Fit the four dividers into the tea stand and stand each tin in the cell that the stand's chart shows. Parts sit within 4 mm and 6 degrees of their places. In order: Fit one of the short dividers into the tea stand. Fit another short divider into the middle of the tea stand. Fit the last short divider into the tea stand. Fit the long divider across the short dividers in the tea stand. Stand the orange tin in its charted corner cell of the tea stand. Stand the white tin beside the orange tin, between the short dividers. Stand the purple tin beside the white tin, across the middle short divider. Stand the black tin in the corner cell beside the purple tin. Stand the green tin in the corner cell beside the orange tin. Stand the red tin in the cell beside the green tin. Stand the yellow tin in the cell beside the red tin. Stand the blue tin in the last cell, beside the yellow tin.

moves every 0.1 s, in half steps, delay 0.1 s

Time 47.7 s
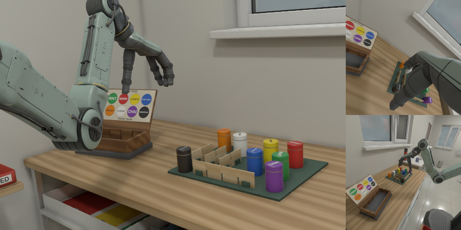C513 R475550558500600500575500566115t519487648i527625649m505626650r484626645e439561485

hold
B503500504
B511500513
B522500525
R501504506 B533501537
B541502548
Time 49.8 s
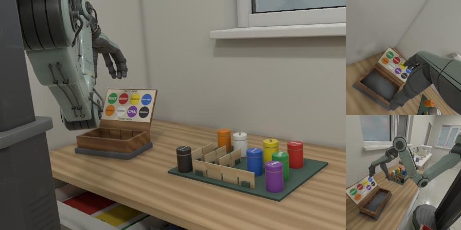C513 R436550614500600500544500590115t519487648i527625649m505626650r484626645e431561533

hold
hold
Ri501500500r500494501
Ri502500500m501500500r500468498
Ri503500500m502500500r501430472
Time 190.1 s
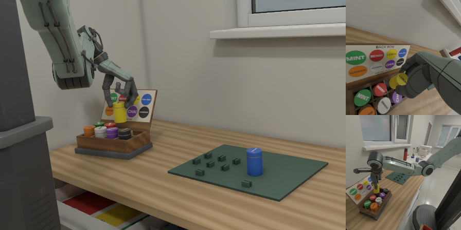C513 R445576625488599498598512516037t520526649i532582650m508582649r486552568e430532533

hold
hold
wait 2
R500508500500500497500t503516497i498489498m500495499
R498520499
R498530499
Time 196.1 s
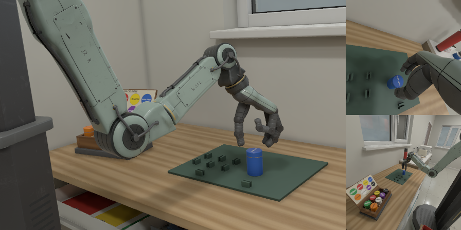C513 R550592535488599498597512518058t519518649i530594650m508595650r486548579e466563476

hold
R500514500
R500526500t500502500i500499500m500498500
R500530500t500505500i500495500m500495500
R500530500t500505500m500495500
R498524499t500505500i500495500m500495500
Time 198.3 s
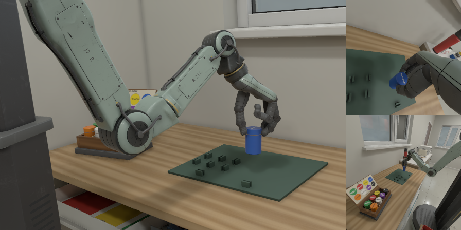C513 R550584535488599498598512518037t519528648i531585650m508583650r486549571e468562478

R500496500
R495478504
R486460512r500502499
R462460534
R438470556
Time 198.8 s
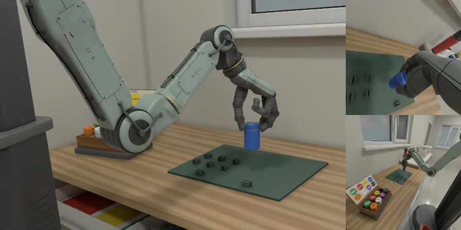C513 R548579536488599498598512518037t520528648i531585650m508583649r486551568e469561480

R422482569
R417492573
R416498574
R419500574499498502500
R419500574
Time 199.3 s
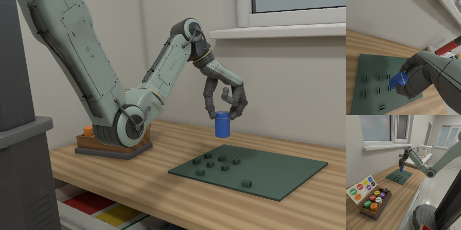C513 R528575554488599498598512518037t520528648i531585650m508583649r486552567e463561487

R417498573
R417498573
R417498573
R417498573502498501500
R419498574
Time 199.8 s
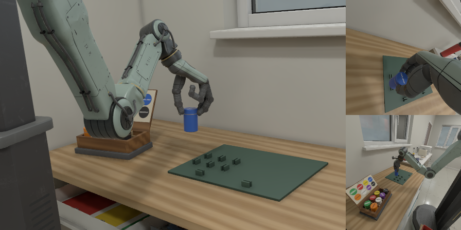C513 R505575575488599497597512519037t520528648i531585650m508583649r486552567e455558498

R419498574
R417498573
R417498573
R418498571
R418498571
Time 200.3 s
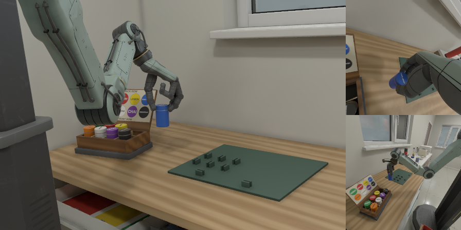C513 R482574595488599497597512520037t520528648i531585650m508583649r486552567e447552511

R420496572502498501500
R426496567
R435498559
R450504543
R467506527
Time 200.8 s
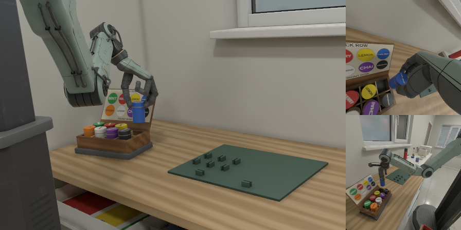C513 R461574614488599497597512520037t520528648i531585650m508583649r486552567e438542524

R485510514
R496512505
R500508500
hold
hold
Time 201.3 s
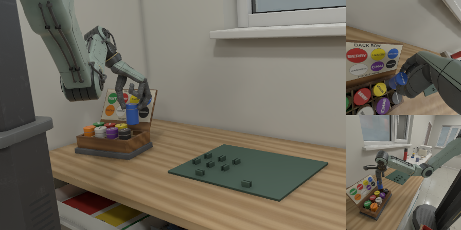C513 R457577618488599497597513520037t520528648i531585650m508583649r486552567e436539526

hold
hold
R497510498505500494500
R494520495507500490500
R495530494505500494500
R497534498502500497500
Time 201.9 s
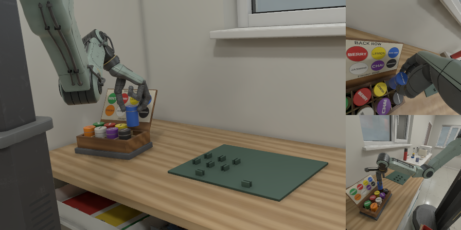C513 R456579617491600500597508521037t520528648i531585650m508583649r486552567e435542524

R500538500
R502536501t500513497i499491498
R500538500
R500544497
R498538499
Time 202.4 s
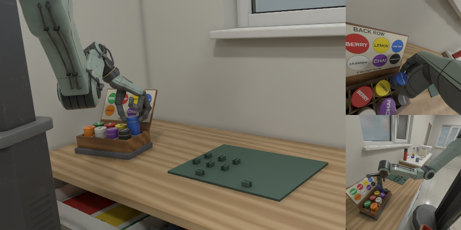C513 R456589617493600501598507521037t519528648i531585650m508583649r486552567e435544521

R500530500
R500518500
R500510500
R500504500
hold
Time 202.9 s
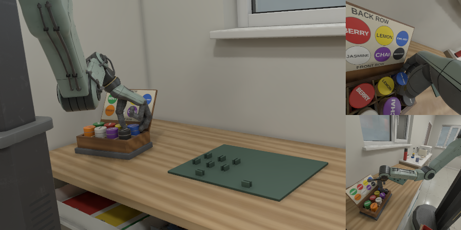C513 R456597617493600501598507521037t519527648i531585650m508583649r486552567e435545520

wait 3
Rt501507499i499496499m500497499
R500498500t500501500i500500501m500499500
Rt500499500i500501500m500501500
hold
R500498500t500499500i500501500m500501500
R500494500i500501500m500502500
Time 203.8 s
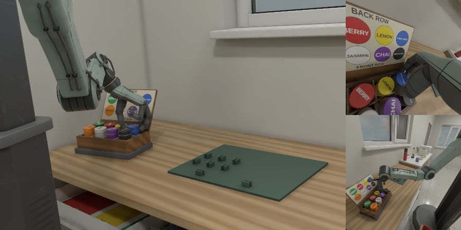C513 R456597617493600501598507521040t519525648i531586650m508584650r486552567e435545520

R500480500t500495500i500505500m500506500r500500501
R500462497500498500500i500505500m500507500r500498505
R498440489500488500500r500499506
R497428478501478498500m500503500r500499506
R495430461501474498500r500499506
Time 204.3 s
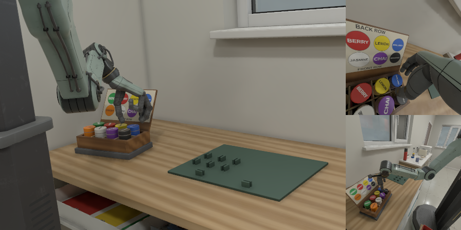C513 R456586616493600501596506527051t519521648i531591650m508591650r486551573e435546520

R493442447498470499500r500498505
R491450436498468499500r500498504
R490454427500466497500t501500500r500499503
R488458423500466497500
R489460422498468499500
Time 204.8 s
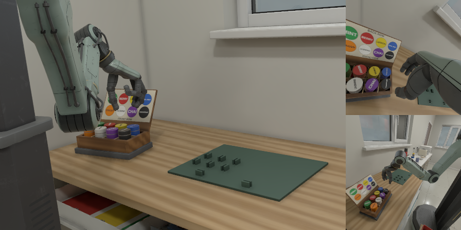C513 R453571599495600501584504554052t519520648i531592650m508592650r486548579e436555506

R490466430498470499500
R492474444498474499500
R496482459500482500500
R498488473499490502500
R498494486497494500500
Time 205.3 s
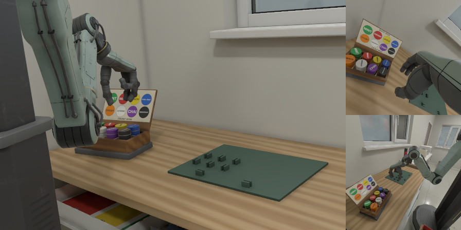C513 R451563584496600500570502572052t520520648i531592650m508592650r486548580e437561494

hold
hold
hold
hold
hold
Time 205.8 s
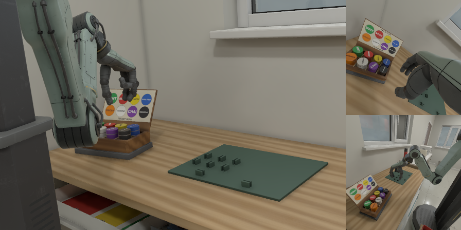C513 R451562583496600499568503573052t520520648i531592650m508592650r486548580e437561494

hold
hold
hold
hold
hold
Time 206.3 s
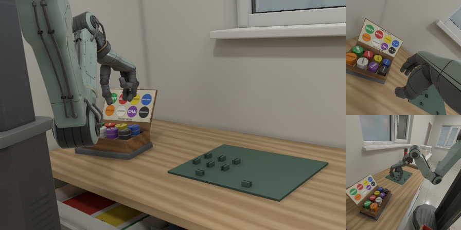C513 R451563583496600499568503573052t520520648i531592650m508592650r486548580e437561494

done
